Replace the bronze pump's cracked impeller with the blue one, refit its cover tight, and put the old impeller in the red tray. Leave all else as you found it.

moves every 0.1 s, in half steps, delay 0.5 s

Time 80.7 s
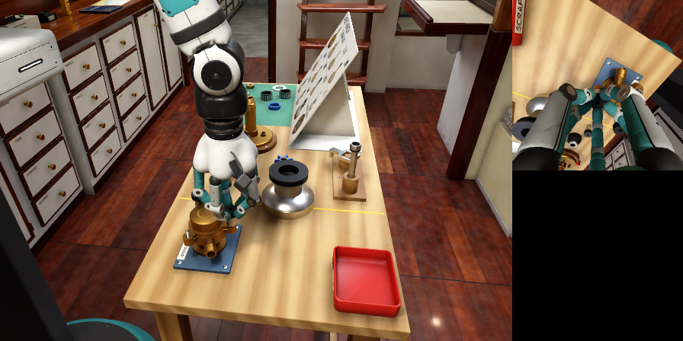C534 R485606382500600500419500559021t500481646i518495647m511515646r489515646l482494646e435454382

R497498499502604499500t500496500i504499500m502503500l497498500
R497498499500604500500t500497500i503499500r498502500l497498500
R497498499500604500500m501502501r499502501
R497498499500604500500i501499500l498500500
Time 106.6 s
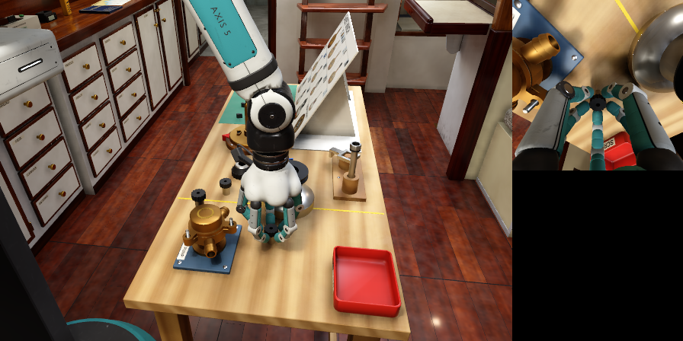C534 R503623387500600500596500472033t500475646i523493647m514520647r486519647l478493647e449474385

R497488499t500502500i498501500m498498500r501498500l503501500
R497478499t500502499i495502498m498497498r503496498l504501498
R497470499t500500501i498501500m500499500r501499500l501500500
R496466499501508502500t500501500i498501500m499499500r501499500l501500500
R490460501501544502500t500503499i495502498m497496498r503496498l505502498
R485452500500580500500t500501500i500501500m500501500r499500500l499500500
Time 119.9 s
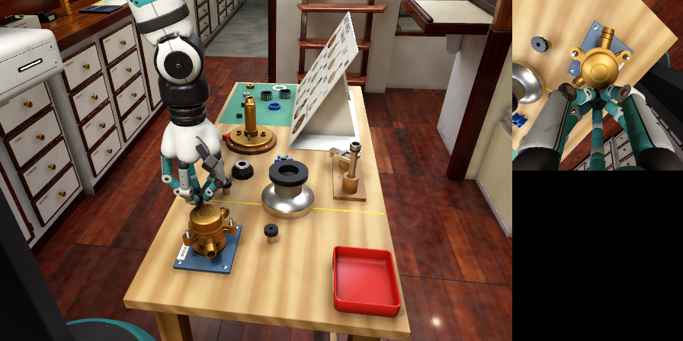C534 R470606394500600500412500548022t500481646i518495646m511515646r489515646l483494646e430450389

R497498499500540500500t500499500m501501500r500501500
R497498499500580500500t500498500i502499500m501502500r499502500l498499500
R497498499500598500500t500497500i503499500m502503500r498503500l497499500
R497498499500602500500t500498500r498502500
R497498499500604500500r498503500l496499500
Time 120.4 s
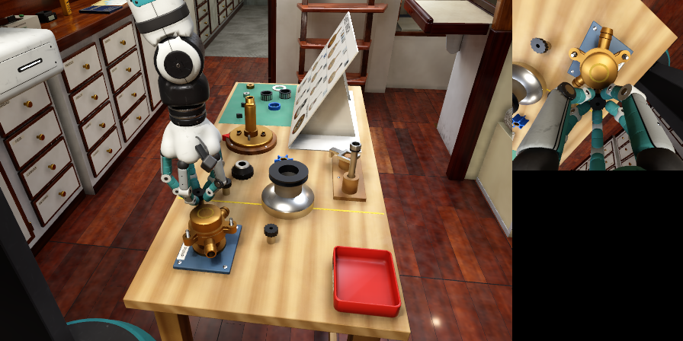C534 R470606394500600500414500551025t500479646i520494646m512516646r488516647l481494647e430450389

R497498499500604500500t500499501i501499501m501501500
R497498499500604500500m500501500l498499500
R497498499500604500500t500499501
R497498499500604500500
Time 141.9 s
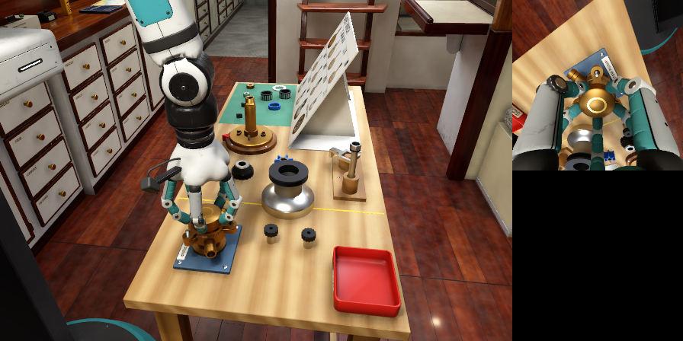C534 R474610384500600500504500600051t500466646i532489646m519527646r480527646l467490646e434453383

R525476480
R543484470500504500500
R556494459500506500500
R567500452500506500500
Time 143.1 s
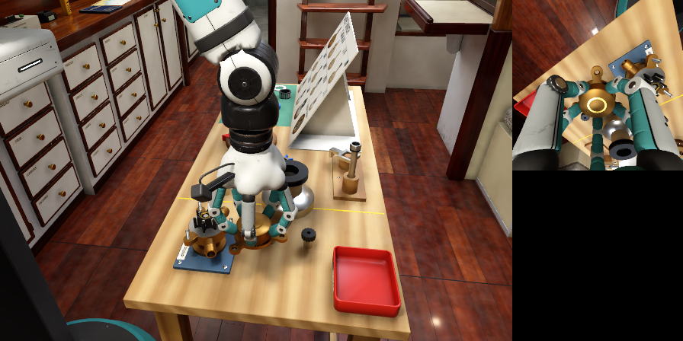C534 R497605368500600500510500599051t500466646i532489646m519527646r480527646l467490646e438457375

R497526499500502500500
R497518499
R497512499m492486494
R497504499
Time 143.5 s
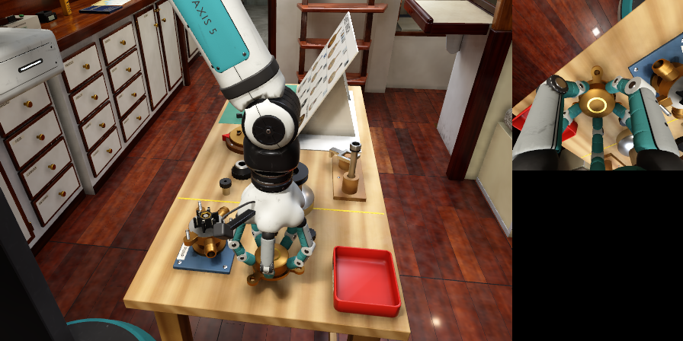C534 R503618364500600500514500599051t500466646i532489646m519527646r480527646l467490646e446470372

R497502499
hold
hold
R497500499t500508497i489504496m493490496r506491496l511503496
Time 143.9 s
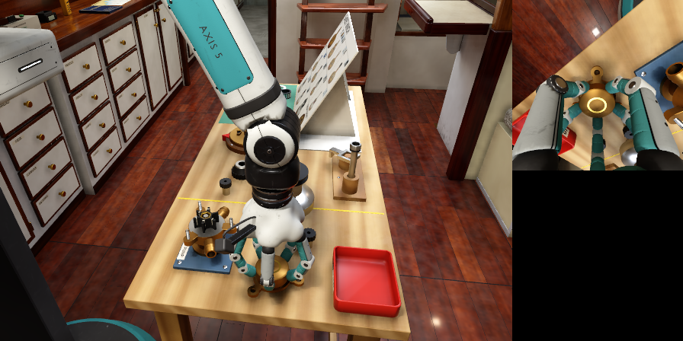C534 R503625364500600500515500599051t500466646i532489646m519527646r480527646l467490646e449475372

Rt500503499i496501499m498497499r502497499l504501499
Rt500499500i501500500m500501500r500501500l499500500
hold
Rt500499500m501500500r500501500l499500500
Rt500499500i501500500m501500500r499500500
Rt500497500i502499500m502502500r498502500l498499500
Ri503499500l497499500
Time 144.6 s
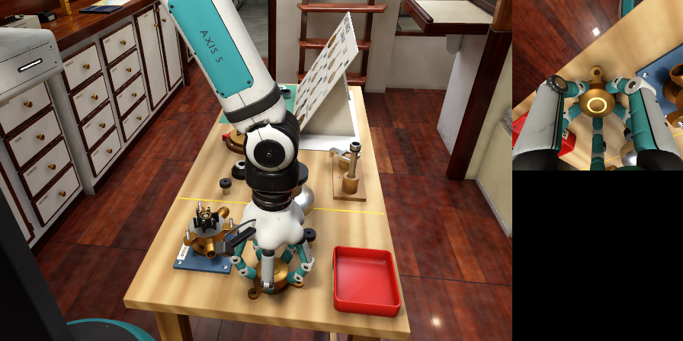C534 R503625364500600500515500599054t500464646i534489647m520528647r480528646l466489646e449476371

Rt500499500i502499500l498499500
Rm501502500r499501500
Ri501500500r499501500
Rt500499500r499501500
Rt500499500
hold
Rl499500500
R498496501t500501500i498501500m498498500r501499500l501500500
R498488501t500502500i499500500m499499500
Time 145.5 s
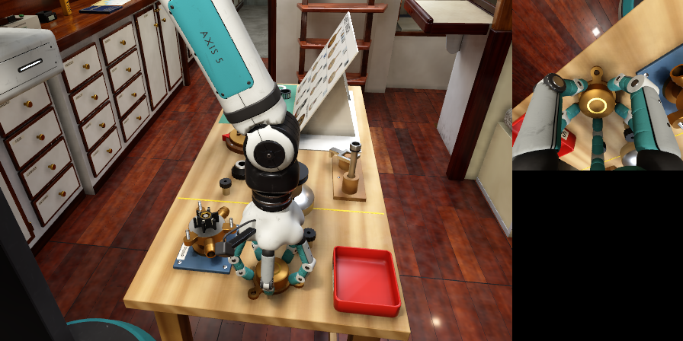C534 R503626364500600500515500599061t500461646i537488647m523531647r477531646l463488646e449476371

R497478499t500503499i494502498m496495498r503496499l505501499
R496466499t500501500i499500500m499498500r500499500l501500500
R492456502m500499500
R480444510500498500500t500503500i496501499m497496499r503496499l504502499
R466436519500496500500t500500501i499500500m500501500r501500500l500500501
R449436531500496500500t500501500i498501500m499499500r501499500l501501500
R434442542500494500500t500505498i493502498m496495498r504495498l507502498
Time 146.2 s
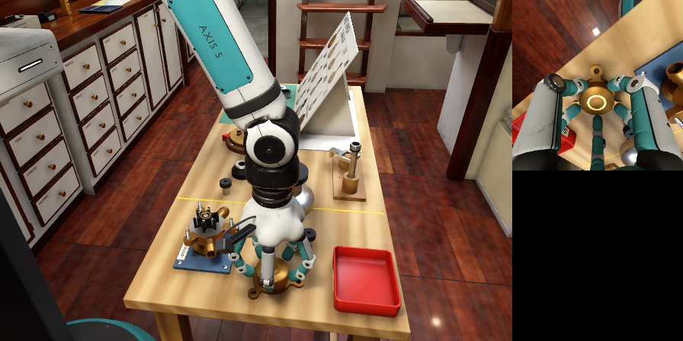C534 R503623364500600500515500599058t500463646i535489646m521529647r478530646l465488646e448475372

R423458549500492500500t500501500i501500501m501501501r499500501l500500501
R421476550501494502500m502502501r499501501l499499501
R430486545501494502500
R442490537502492499500
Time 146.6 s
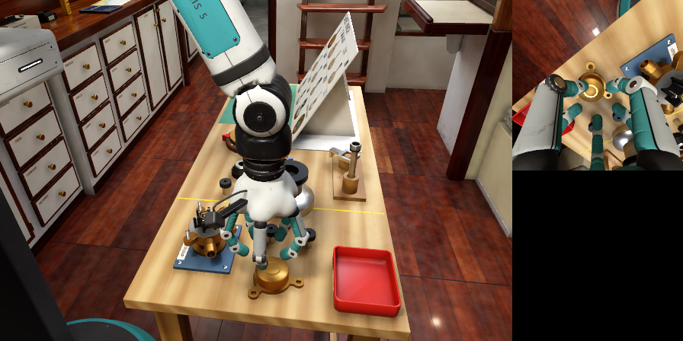C534 R499612367500600500513500599052t500464646i532489646m519526646r480527646l467489646e442464374

R457502524i501500500l499500500
R475512514501496502500
R489510506
hold
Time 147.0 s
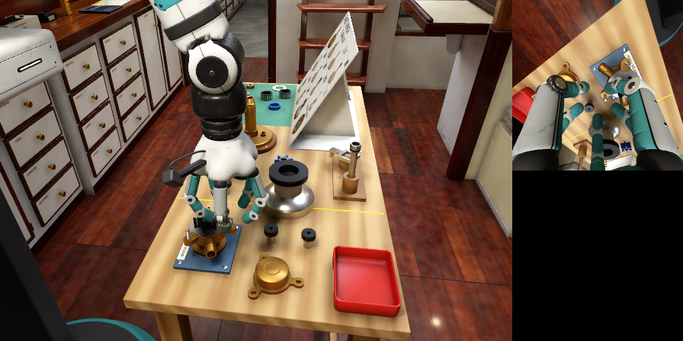C534 R481602378500600499508500600052t500465646i532490647m520527647r480527646l468489647e431450381

hold
hold
hold
hold
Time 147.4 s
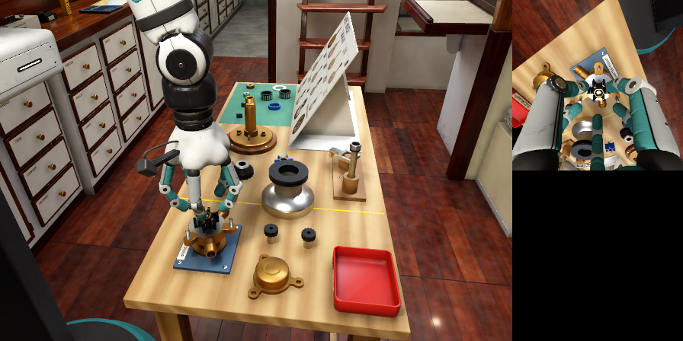C534 R474603383500600500504500600053t500465647i533489647m521528647r480528647l467489647e430449383

hold
R497508499
R497518499
R497526499
R497526499
R497522499
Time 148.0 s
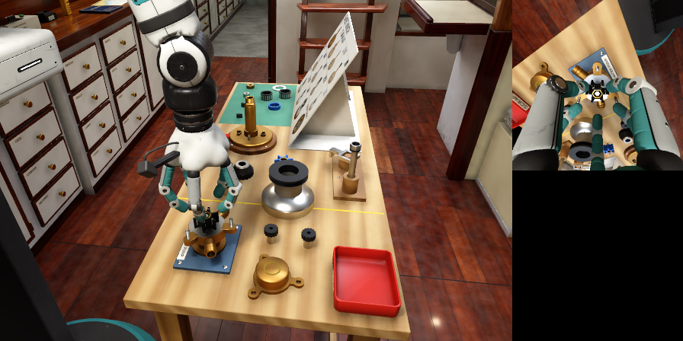C534 R474604383500600500504500600054t500465647i533489647m521528647r480528647l467489647e430449383

R497516499
hold
R497500499
hold
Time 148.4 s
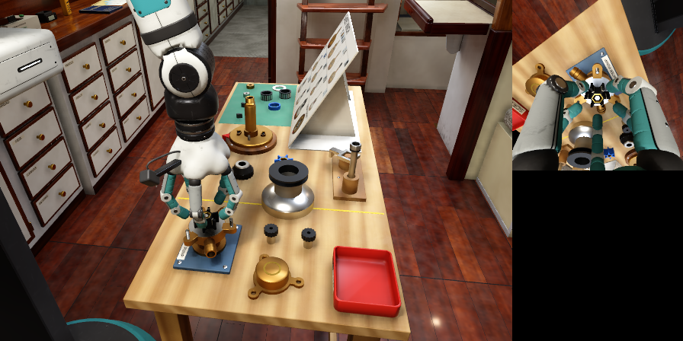C534 R474608384500600500504500600054t500465647i533489647m521528647r480528647l467489647e433451383

hold
Rt500502500i498501500m499498500r501499500l502501500
Rt500505500i495502500m497496500r503496500l505502500
hold
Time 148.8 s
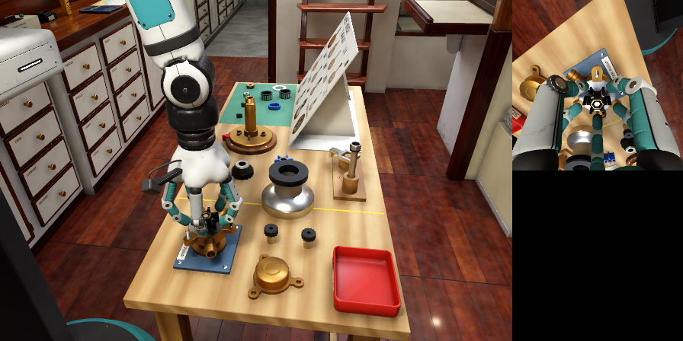C534 R474611384500600500504500600054t500465647i533489647m521528647r480528647l467489647e435454383

Rt500505500i495501500m496496500r503496500l505502500
Rt500505500i495501500m496496500r503496500l505502500
Rt500503500i495501500m497495500r503496500l505502500
Rt500499500i499500500m497495500r503496500l506501500
Rm500499499r503496499l501500499
Rr503496500
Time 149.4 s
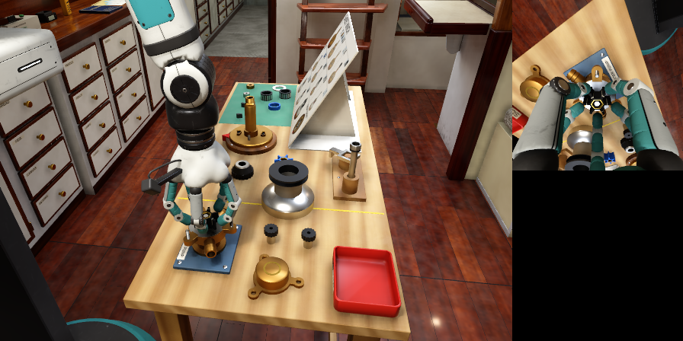C534 R474611384500600500504500600045t500469647i529491647m518525647r482525647l471491647e435454383

Ri499500499r503496500
hold
Rr503496500
Rr503496499
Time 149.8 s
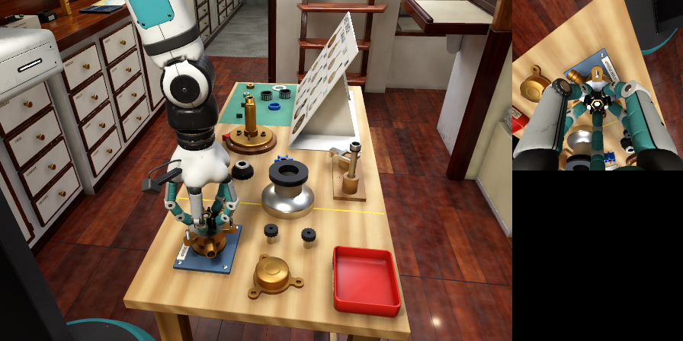C534 R474611384500600500504500600038t500470647i528491648m515521647r485520647l475492647e435454383

Rr503496499
Rt500502499i498501499r501499499l501500500
Rt500506498i493503497m497495498r503496497l505501498
Rt500507497i491503496m495494497r505494496l507502497
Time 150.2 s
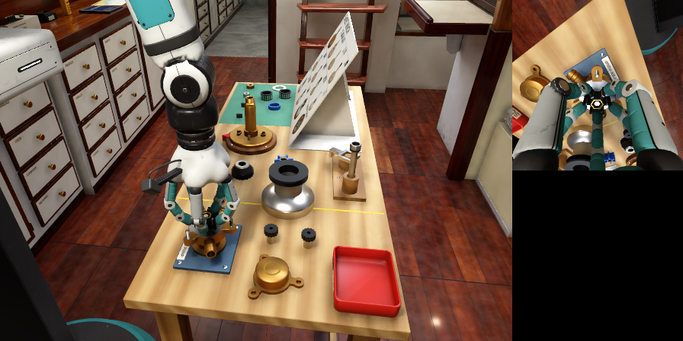C534 R474611384500600500504500600036t500469647i528491647m516522646r488516647l474492646e435454383

hold
Ri491502497m497495498
Rl505500499
Rm500496499l504499499
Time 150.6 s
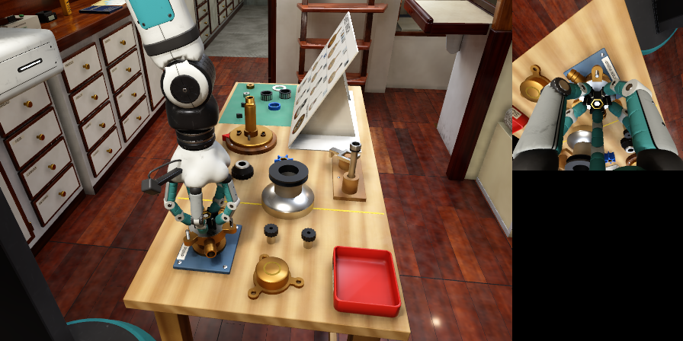C534 R474611384500600500504500600033t500470647i528491647m515521646r489515647l475492646e435454383

hold
R497494499
R497488499
R497482499
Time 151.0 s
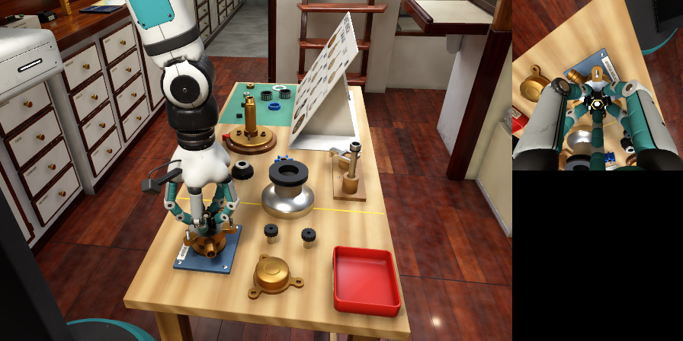C534 R474611384500600500504500600030t500471646i527492646m512519645r490514646l477494645e435454383

R497480499500502500500m501496499r503495497
R497476497
R499474496
R515476493500508500500
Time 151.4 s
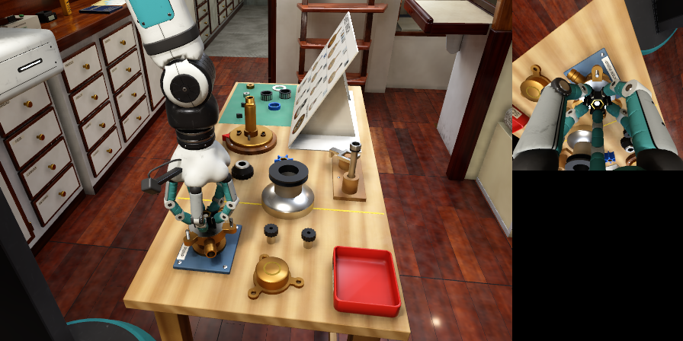C534 R474611384500600500504500600030t500471646i527491647m513519645r490514646l477494645e435454383

R534480487500518500500
R556490478500528500500
R575498472500536500500m502496499l504498499
R590506467500538500500
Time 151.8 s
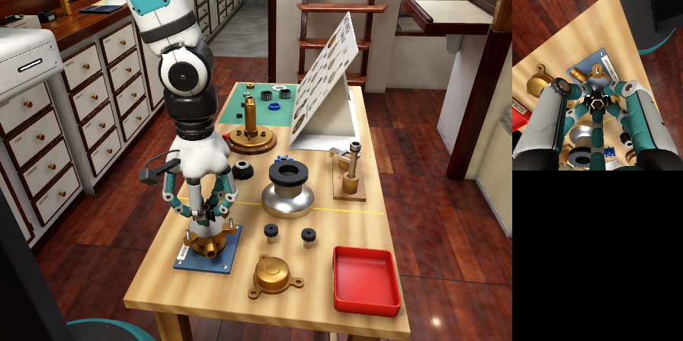C534 R474606383500600500505500600030t500471646i527491647m513519645r490514646l477494645e432451383

R598510465499538498500
R598512465499540498500
R598514465501540497500
R600516464501538497500i491503496r502496498l503497499
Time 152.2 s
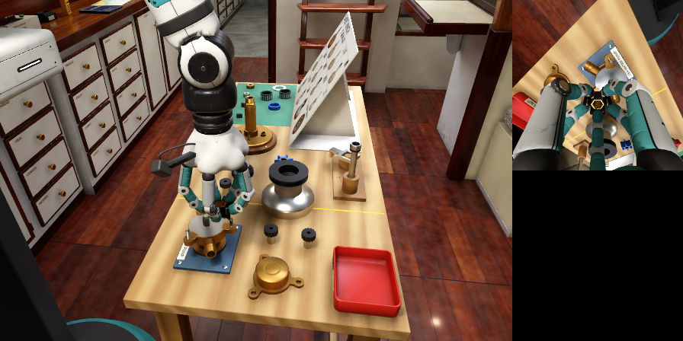C534 R486603379500600500525500597030t500471646i527491647m513519645r490514646l478494645e434453381

R600516464500538500500
R597514463499538498500
R592514465499540498500
R581512470499540498500
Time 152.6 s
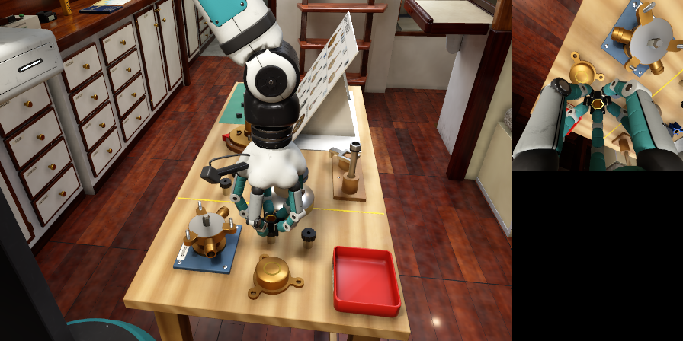C534 R506606373500600500550500587030t500471646i527491647m514519645r490514646l478494645e441462378

R566512477499536498500
R543516484499530498500
R522520491499522498500
R509512495499512498500i490502496l504498498
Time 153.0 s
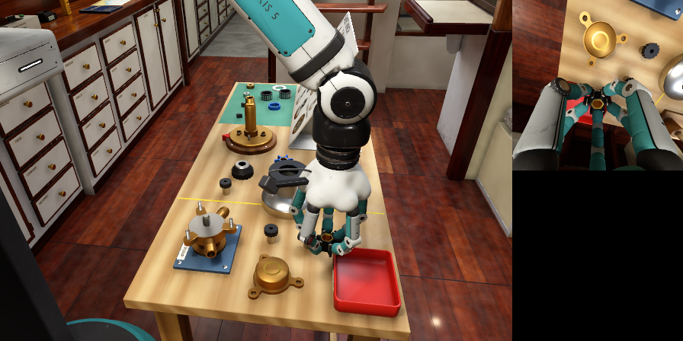C534 R528610365500600500573500568030t500471646i527491647m513519645r490514646l477493645e450478374

R501502497
hold
hold
hold
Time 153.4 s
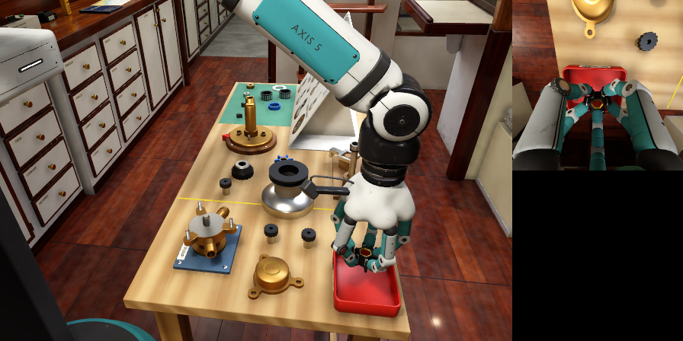C534 R541614361499600500588501548030t500471646i527491647m513519645r490514646l477493645e456495372

hold
Rr502497499l504497499
hold
hold
R491510492
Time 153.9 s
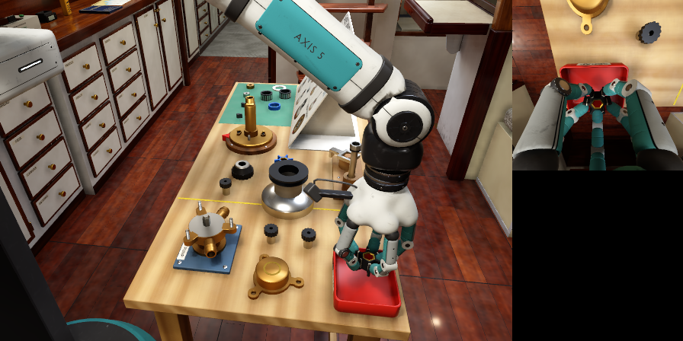C534 R542615361500600500589500545030t500471646i527491647m513519645r490513646l477493645e456498372

R488522487
R489530491
R497530497
R498526501
R497518499
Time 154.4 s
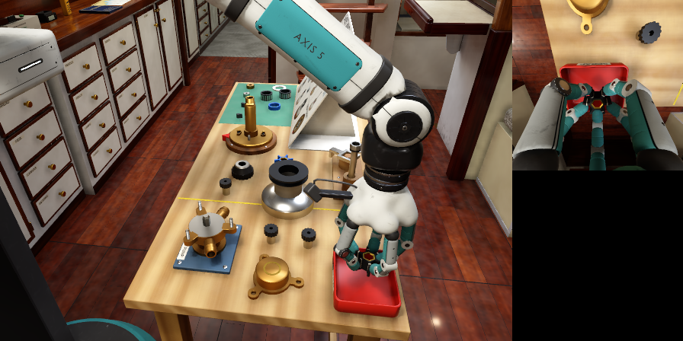C534 R541616360500600500589500545030t500471646i527491647m513519645r490514646l477493645e456498372

R497508499
R496504499
hold
R497500499
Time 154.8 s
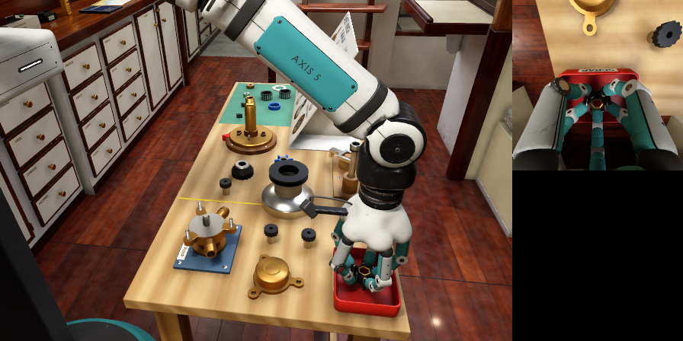C534 R541623359500600500589500545030t500471646i527491647m513519645r490514646l477493645e457502371

hold
hold
Rt500504499i492501497m501497500r501497499l503499500
Rt500501500i497500499m500499500r500499500l501500500
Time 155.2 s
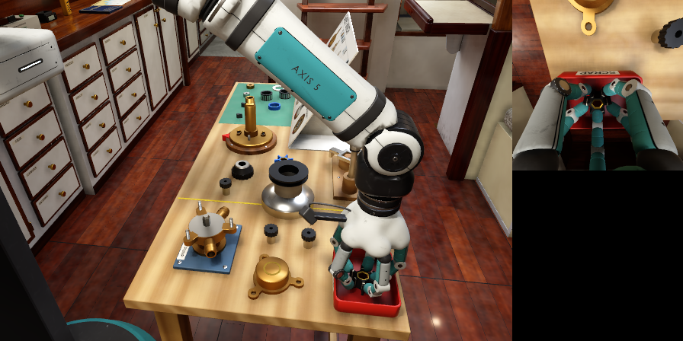C534 R540625359500600500589500545030t500471646i527491647m513519645r490514646l477493645e457504371

Rt500499500i501500500m500501500r500501500l500500499
Rm501501500r500501500l499499500
Ri501500500r499501500l499499500
Rt500499500i501500500m502501500r499501500l499499500
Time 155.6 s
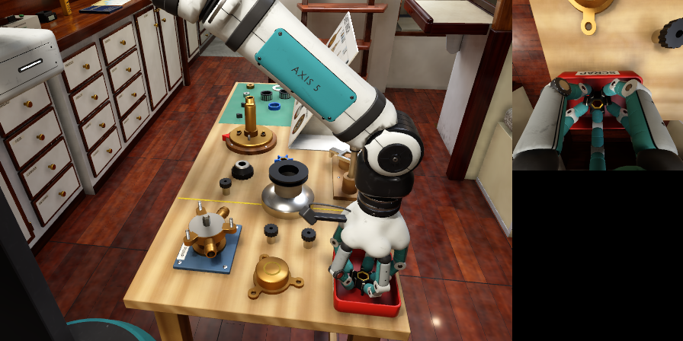C534 R541625359500600500589500545030t500471646i527491647m513519645r490514646l477493645e457504371

Rt500497500i502499500m503502500r498502500l497498500
hold
Rr499502500
Rt500501500i500500499m502503501r497504500l497499501
Rt500502500r497505500
Rr497505500
Rm501502500r496506500
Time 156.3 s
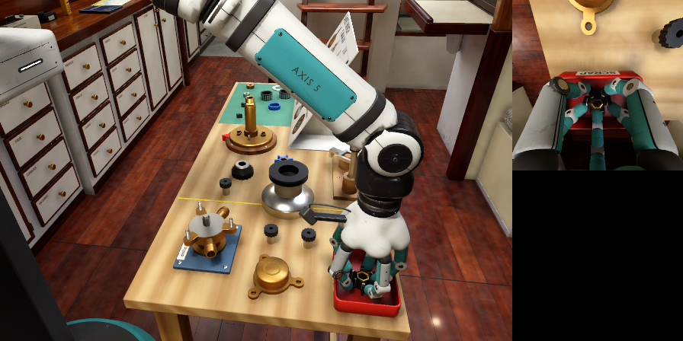C534 R541625359500600500589500545035t500468647i529490647m515521646r488515647l475492645e457504371

R497496499i500500501r496505500l499500500
R497494499r496505500
R497490499r497505501
R497486499
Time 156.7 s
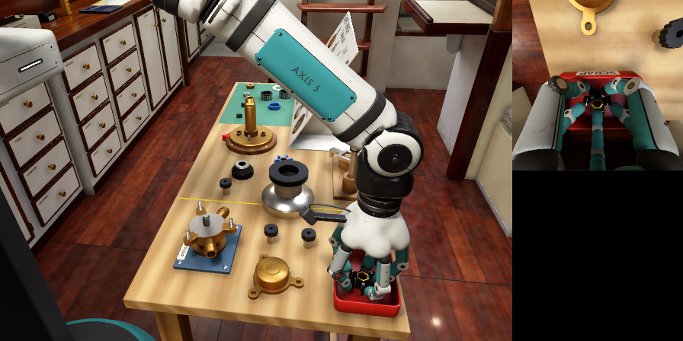C534 R541625359500600500589500545041t500467647i530490646m517523646r486519646l472491646e457504371

R497480499r500501500
R497474499r500499500l499500500
R497470499
R497470499
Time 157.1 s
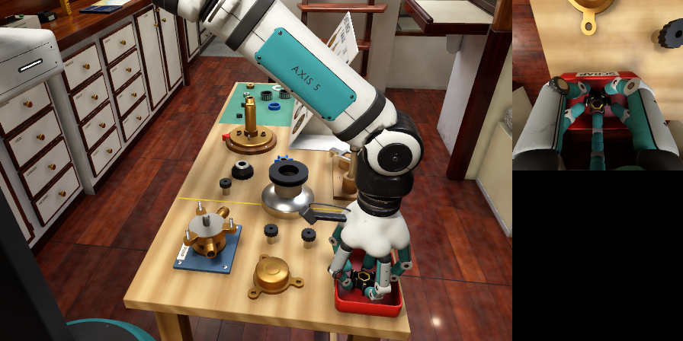C534 R541625359500600500589500545046t500468647i530490647m518525646r482524646l471491646e457504371

R497480499
Rr501500500
hold
hold
